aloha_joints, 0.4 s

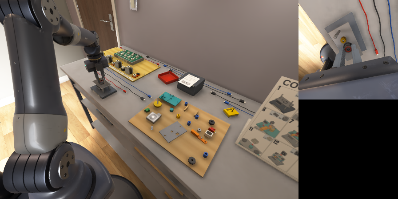R joints -37 41 71 0 68 -34, 471 316 86, 0 0 -100, 95 -32 0, 21. Torso joints 438. Base. Camera 99 -297 522, 60 44 -67, 58 -81 0
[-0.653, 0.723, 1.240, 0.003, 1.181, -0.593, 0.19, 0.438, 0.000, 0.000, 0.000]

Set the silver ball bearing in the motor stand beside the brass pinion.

[-0.650, 0.722, 1.242, 0.002, 1.180, -0.596, 0.00, 0.438, 0.000, 0.000, 0.000]
